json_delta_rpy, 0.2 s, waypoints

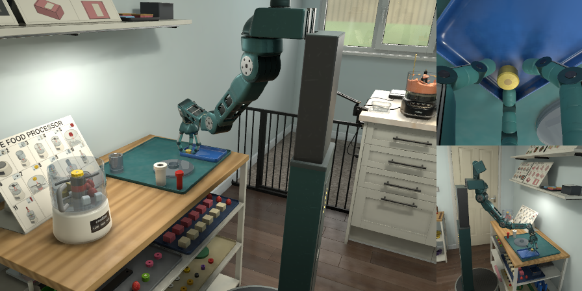R 508 -354 29, 0 -1 -100, -29 96 -1, 39, tips 0 -28 152, 24 14 153, -24 14 152. Base. Camera -258 1192 699, 35 -87 -35, -93 -38 2

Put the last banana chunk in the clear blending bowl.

{"arm": {"position": {"x": 0.2, "y": -0.3, "z": -0.6}, "rotation": {"roll": 0.6, "pitch": 0.2, "yaw": 0.0}, "grip": 0.26, "index": {"index_x": -0.1, "index_y": 0.5, "index_z": 0.0}, "middle": {"middle_x": 0.4, "middle_y": 0.4, "middle_z": 0.0}}, "base": {"forward": 0.1, "left": 0.0, "turn_left": -0.1}}
